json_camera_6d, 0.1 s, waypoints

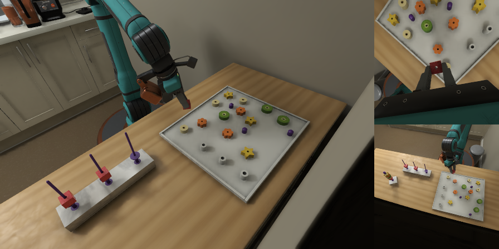R -9 -80 683, 40 62 68, 16 68 -71, 27. Camera 540, -6 -72 -70
{"arm": {"position": [-0.009, -0.080, 0.683], "rotation": [0.904, -0.390, -0.173, 0.159, 0.684, -0.712], "gripper": 0.027}}

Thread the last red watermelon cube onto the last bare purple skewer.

{"arm": {"position": [-0.053, -0.067, 0.624], "rotation": [0.881, -0.112, -0.459, -0.267, 0.685, -0.678], "gripper": 0.025}}
